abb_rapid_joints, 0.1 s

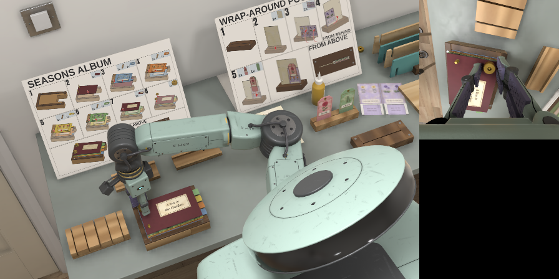R joints 30 98 -83 105 -80 95 -21, 671 192 76, -1 0 -100, 99 13 -1, 28. Torso joints 617. Base. Camera -244 268 1337, 62 -19 -76, -39 -92 -9
MoveAbsJ [29.9,97.8,-83.1,105.1,-80.3,94.6,-21.4], vmax, fine, tool0;
g_MoveTo 28.1;
Set_torso [616.7];
Set_base [0.0,0.0,0.0];

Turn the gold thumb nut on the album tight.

MoveAbsJ [29.6,96.5,-82.2,105.0,-81.4,96.0,-50.1], vmax, fine, tool0;
Set_base [0.1,0.0,0.0];
